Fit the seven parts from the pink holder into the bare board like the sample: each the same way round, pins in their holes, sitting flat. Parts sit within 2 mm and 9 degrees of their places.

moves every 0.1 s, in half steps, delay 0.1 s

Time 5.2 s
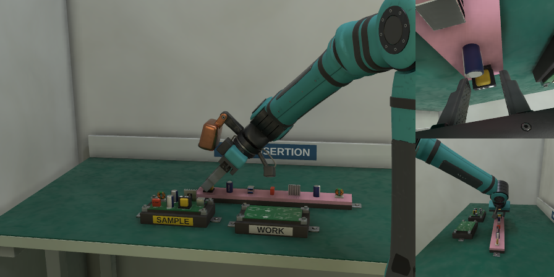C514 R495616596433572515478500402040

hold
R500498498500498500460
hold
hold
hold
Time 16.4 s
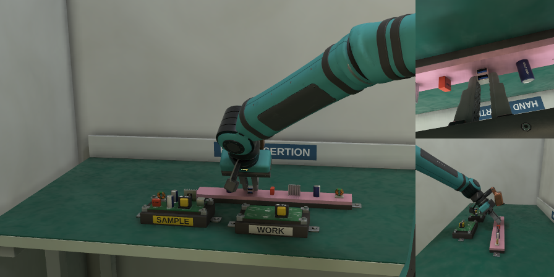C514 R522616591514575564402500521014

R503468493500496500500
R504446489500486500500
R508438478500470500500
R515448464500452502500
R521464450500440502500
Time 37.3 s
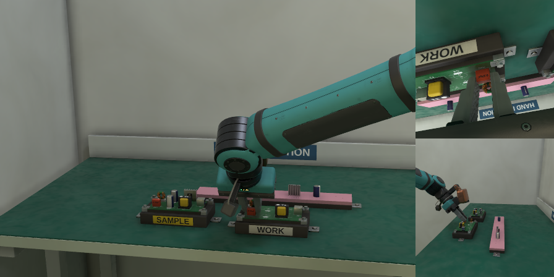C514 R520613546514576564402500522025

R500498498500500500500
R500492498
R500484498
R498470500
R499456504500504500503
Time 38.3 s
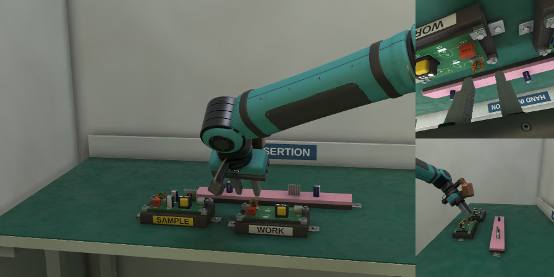C514 R518605554524577559407500538029

R472500616495576503500
R471500620496578505500
R470500617496578505500
R470506615497576506500
R471514607497572503500
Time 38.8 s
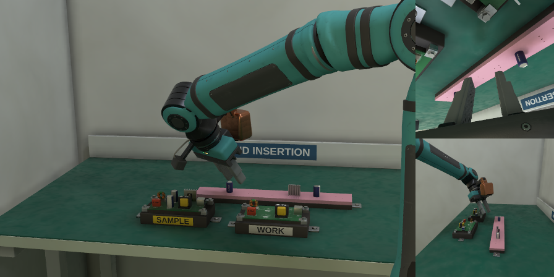C514 R512606577547580537439500579029

R475520588498560503500
R484520562499544502500
R492514533499526502500
R497508514
R499502504
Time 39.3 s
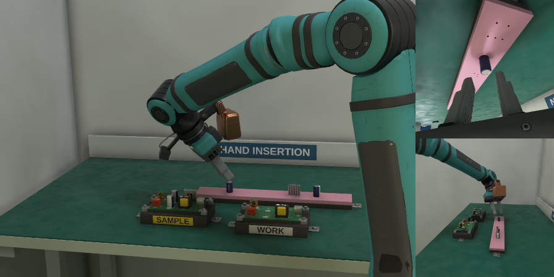C514 R509609592555582518469500595029

hold
hold
hold
R506506500
R510516501
R514528502
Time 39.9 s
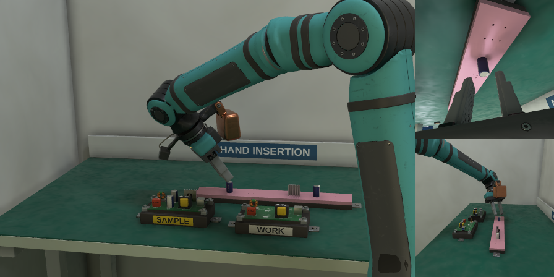C514 R508610592555582517470500595029

R512534502
R510528501
R506520500
hold
hold
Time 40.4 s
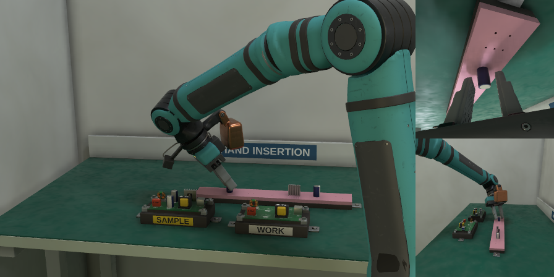C514 R511616593555582517470500595029

hold
hold
R501498498502500501471
hold
hold
R501498498500500500500
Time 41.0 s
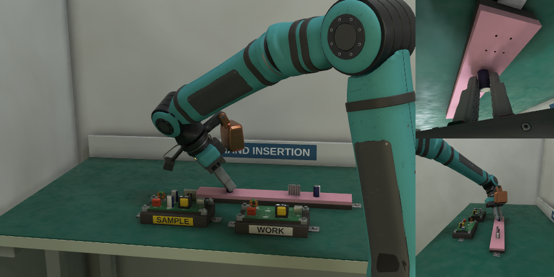C514 R511617593555582518470500595015

R501496498
R501488498
R501476496500498500500
R504456495500490500500
R505440491500476500500
R511444487500446500500
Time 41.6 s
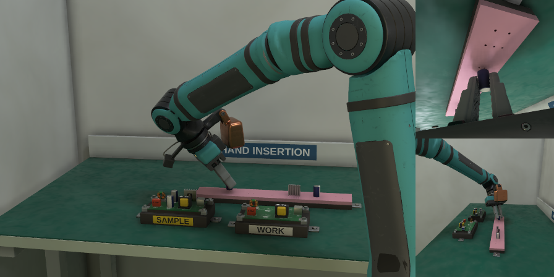C514 R511614593555582518469500595015

R514456480502414501500
R519474473502388501500
R518484467502372501500
R515492463502370501500
R512496461501374502500
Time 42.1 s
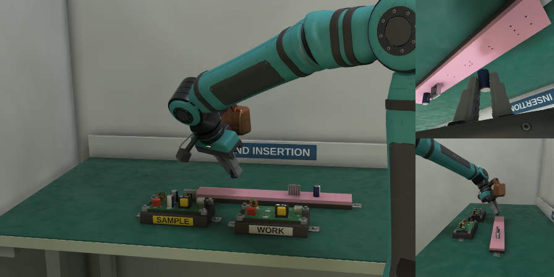C514 R513606590537582544423500564015

R512498459503386501500
R513498459503400501500
R515496457502410502500
R516496455500420502500
R520496453500426502500
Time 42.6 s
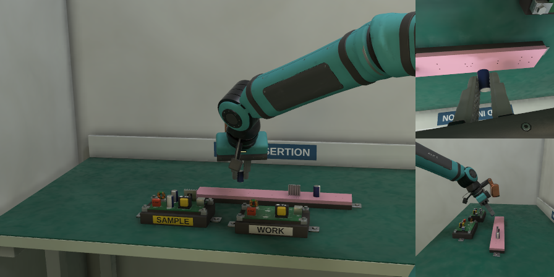C514 R516606582496582557400500492015

R521496453502430500500
R523496450502432501500
R522496451502432501500
R521496450502432501500
R519496451502428501500
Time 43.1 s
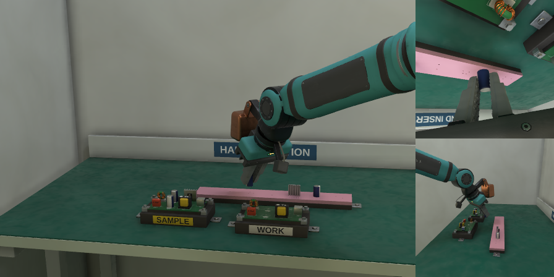C514 R520606573469582548416500446015

R518496451500424500500
R518498449500418500500
R518498447500408500500
R520498445500396500500
R522504443500388500500
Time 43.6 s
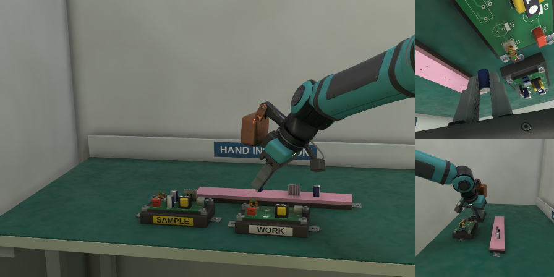C514 R524606563449582526454500411015

R524514443498386501500
R523520451498402500500
R519520463498428500500
R513514477498456500500
hold
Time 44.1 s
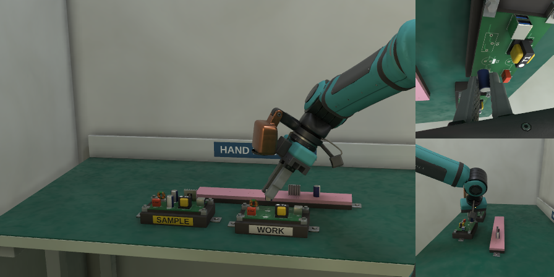C514 R529609554444582489520501402015

hold
R501500496500496500500
hold
hold
R499498497
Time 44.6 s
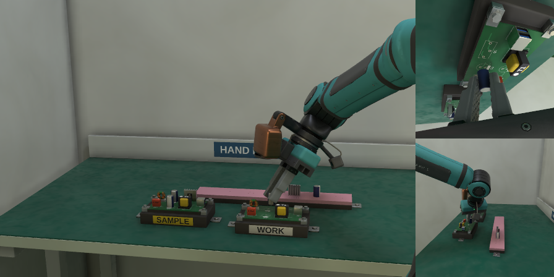C514 R530610552445582483530500405015

R495500496
R491504495
R489506494
R490506497
R494506498
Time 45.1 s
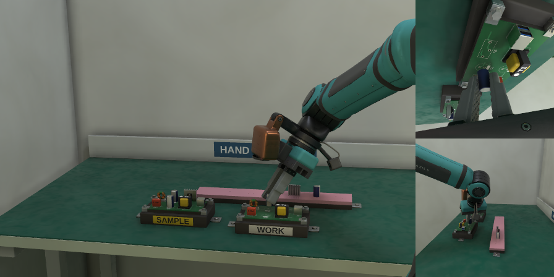C514 R528611552445582483530500405015

R499508497
R501510498
R501510498
hold
R499504497
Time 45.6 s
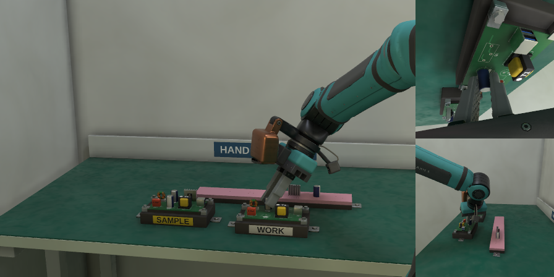C514 R528613552445582483530500405015

hold
hold
R501500498500500500510
R501500498500500500509
hold
hold
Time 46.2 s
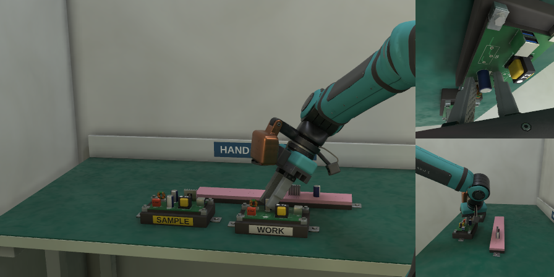C514 R528613552445582482530500405024

R501496498
R501488498
R501478498
R499460497
R501446498
R502450501500506500500
R506464506500516500500
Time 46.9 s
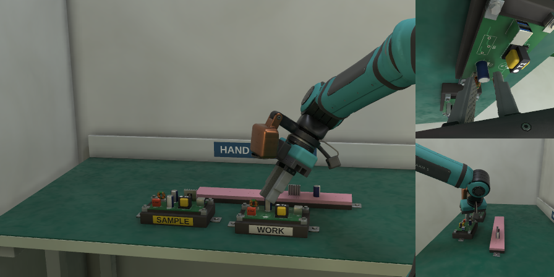C514 R528609552445582482530500405024

R515480519499542502500
R528488533501572504504
R544494549501602506500
R555496557501622506500
R561496561504628508500
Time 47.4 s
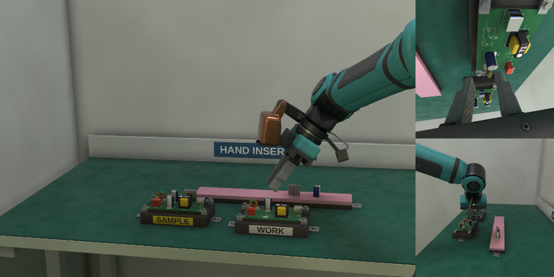C514 R532604556441581501498500400028

R565496561505628507500
R565496557507616506500
R562496554508604505500
R563496549508594504500
R562498548507584501500
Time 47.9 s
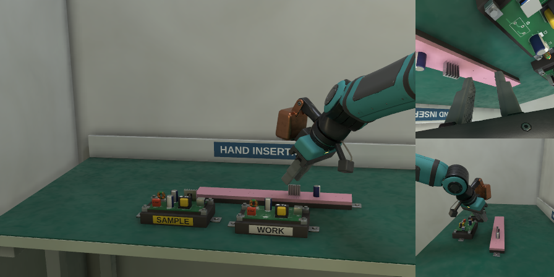C514 R544604568458579546425499433028

R564500549506578502500
R561514546506572501500
R558526543506566500500
R545528532506550500500
R530524522504534499500
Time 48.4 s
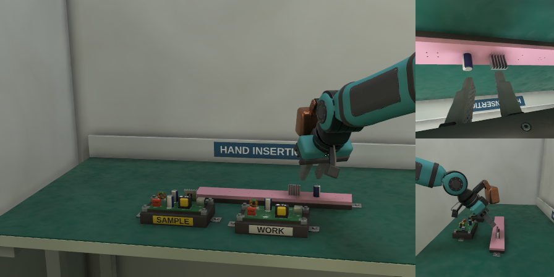C514 R556606577487576563402499481028

hold
R508508505
hold
hold
hold
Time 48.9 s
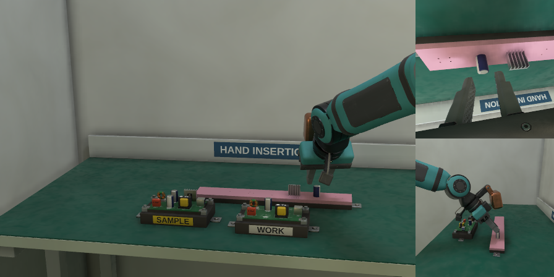C514 R560609580497575566400500495028

hold
R500506504
R500516508
R499528512
R498534510
R498530506
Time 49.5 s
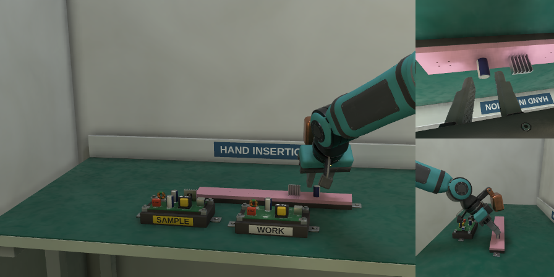C514 R561612582497575566400500495028

R498522502
R500512500
hold
hold
hold
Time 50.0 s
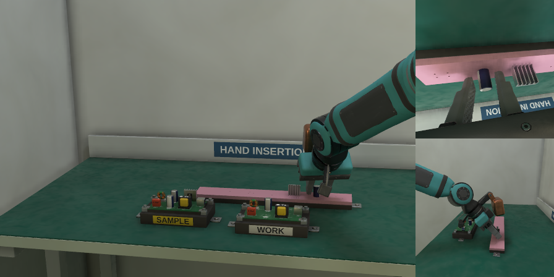C514 R560616583497575566400500495028

R498498498500500500472
hold
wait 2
R500496500
R500488500
R498478498
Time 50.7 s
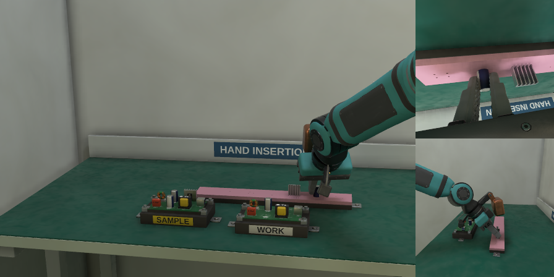C514 R560616583497575566400500495014

R492454492500502500500
R485434483500508500500
R466422464500518500500
R448420448500528500500
R439438437500542500500
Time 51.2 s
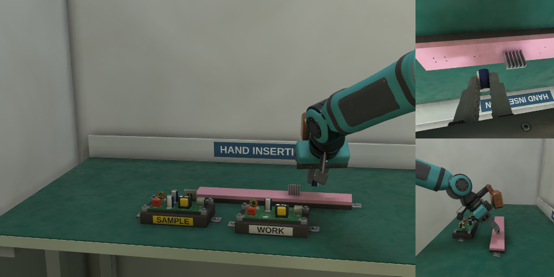C514 R558608581499576565400500499014

R438460436500552500500
R442478437500560500500
R445488436502572500500
R447494435502584500500
R444498431499596498500
